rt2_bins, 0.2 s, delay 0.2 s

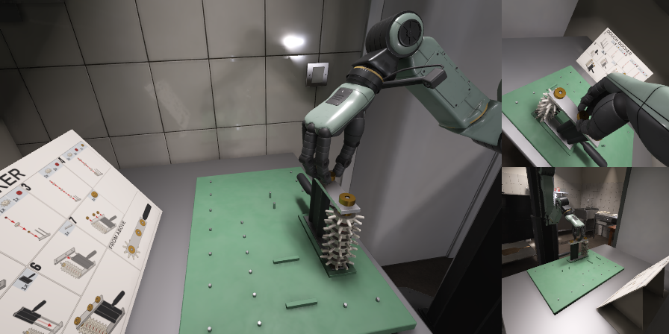R 482 70 193, 0 0 -100, 92 39 -1, 17, tips 19 37 148, 31 73 150, 8 75 150, -13 48 76. Base. Camera 631 481 422, 2 -89 -46, -100 0 -4

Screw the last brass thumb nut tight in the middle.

0 128 128 128 128 128 73 251 128 128 128 128 128 128 128 128 128 128 128 126 128 128 128
